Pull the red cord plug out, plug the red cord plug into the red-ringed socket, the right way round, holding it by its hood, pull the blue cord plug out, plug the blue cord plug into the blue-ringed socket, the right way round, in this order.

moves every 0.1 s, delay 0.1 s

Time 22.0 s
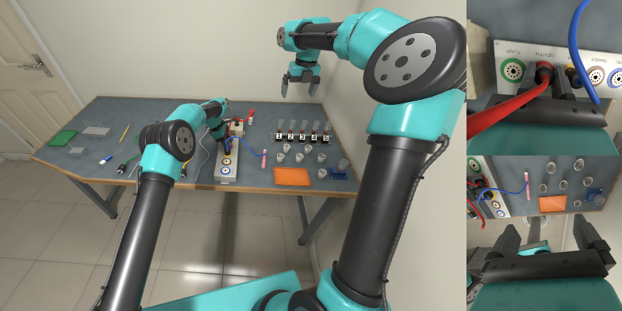C546 R557592416500600500600500506094 L493663424548588493488498401031

L501517500
L501515500
L501508500
L500500500
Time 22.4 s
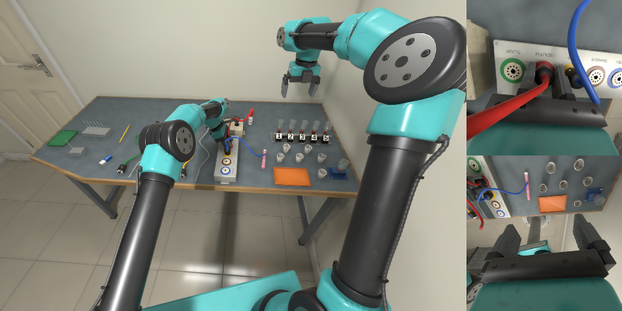C546 R557592416500600500600500506094 L493663424549587493488498401031

L500499500
hold
hold
hold
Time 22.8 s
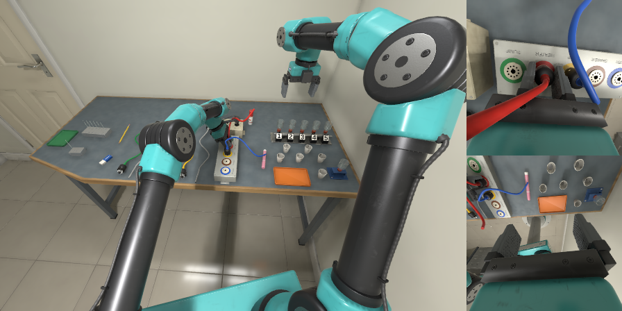C546 R557592416500600500600500506094 L493663424548587493488498401031

hold
L500498500501500500517
hold
hold
hold
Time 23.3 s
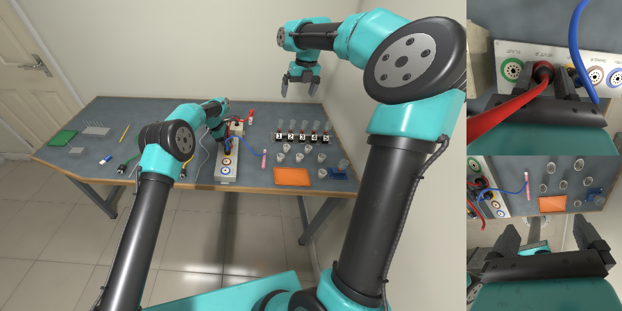C546 R557592416500600500600500506094 L493663424548587493489498401045

hold
hold
hold
hold
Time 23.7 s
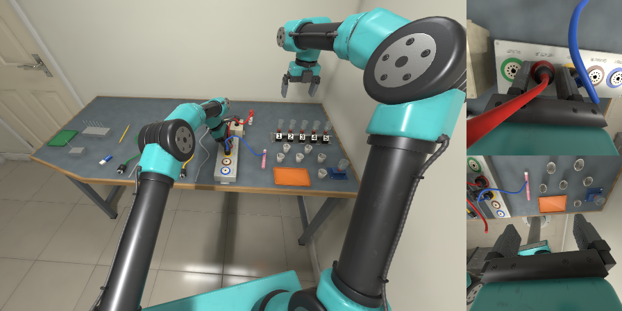C546 R557592416500600500600500506094 L493663424548587493489499401048

hold
hold
L492501502
L483500503
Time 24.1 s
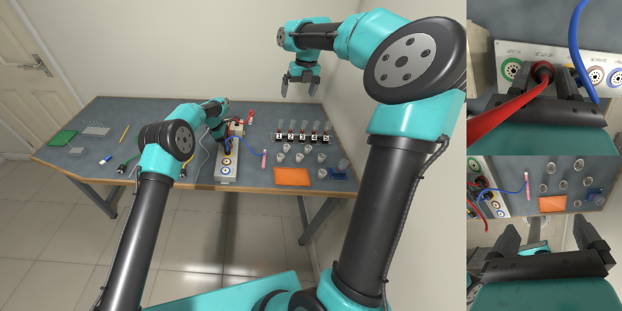C546 R557592416500600500600500506094 L493663424548587493488499401048

L472498504
L469495503500499502500
L476496499501496511500
L486497492502491519500
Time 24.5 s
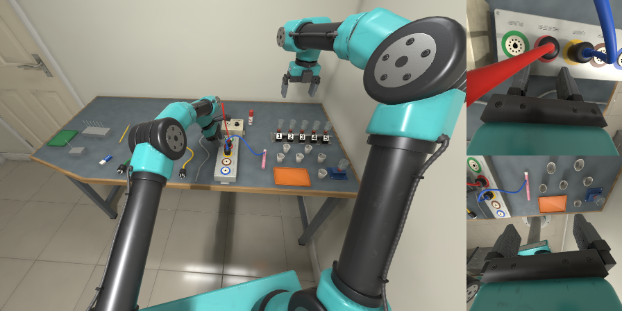C546 R557592416500600500600500506094 L481662425545589494490499400048

L491496482501485521500
R500500500 L489495473500479519500
L491494466499476515500
L493495463498474511500
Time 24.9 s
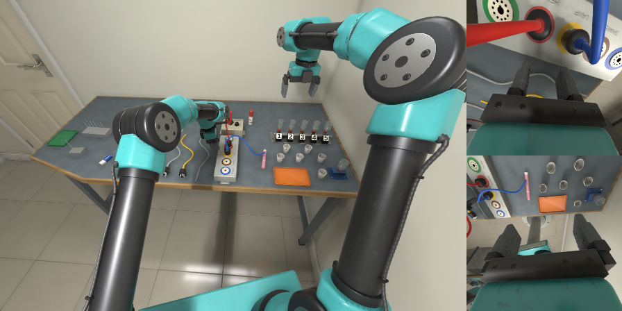C546 R557592416500600500600500506094 L476660416518598502516499401048

L498497464498472507500
L504499469499470503500
L510501478501469499500
L513502485502469497500
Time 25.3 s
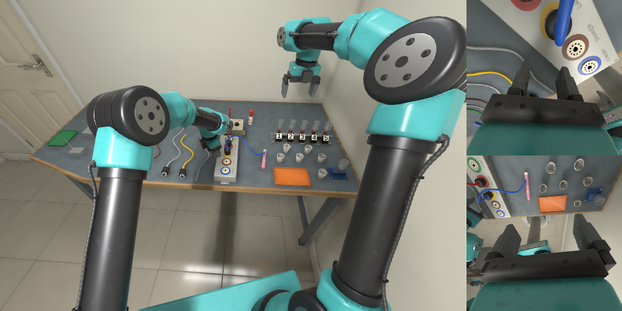C546 R557592416500600500600500506094 L476659402508599506555500417048

L515504490503469496500
L516503494505469496500
L515503498506472496500
L514503500506474496500
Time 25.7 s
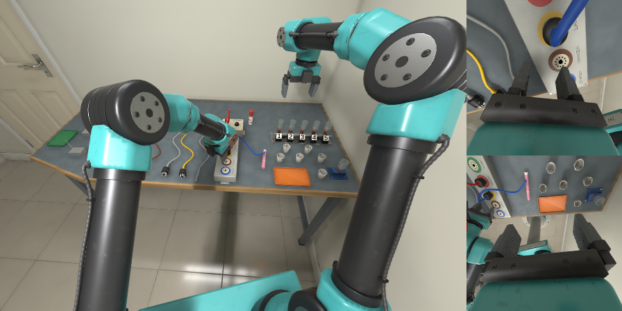C546 R557592416500600500600500506094 L483661398508598516587501450048

L512503501507476497500
L510502501508480498500
L509502502508483498500
L508501502508484497500
